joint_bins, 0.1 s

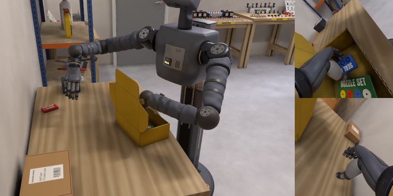R joints 37 67 -33 107 86 -64 -27, 511 -307 163, 9 -3 -100, 60 80 2, 66, tips 15 6 125, 21 87 126, 4 88 126, -13 88 122, -28 90 109. L joints 57 26 -90 114 67 -53 -18, 315 -56 22, 0 0 -100, 21 98 0, 54, tips 15 -13 124, 21 -82 125, 4 -82 125, -13 -81 121, -27 -78 109. Torso joints 680. Base. Camera 1176 816 778, -65 -61 -45, -70 72 4

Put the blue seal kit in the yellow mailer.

123 132 133 116 141 130 95 180 128 128 128 128 128 128 128 128 128 128 128 128 128 128 128 132 128 131 132 131 124 132 155 128 128 128 128 128 128 128 128 128 128 128 128 128 128 128 128 128 128 128
